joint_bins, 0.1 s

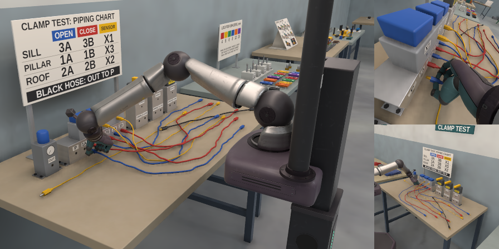R joints 3 76 43 62 88 -76 -24, 723 68 26, 39 1 -92, 0 -100 -2, 3, tips 18 34 106, 19 58 108, 6 45 63, -10 43 56, -22 42 50. Torso joints 743. Base. Camera -227 1044 671, 45 -81 -37, -87 -49 2

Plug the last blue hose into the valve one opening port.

127 129 128 125 128 128 126 0 128 128 128 128 128 128 128 128 128 128 128 128 128 128 128 128 128 128 128
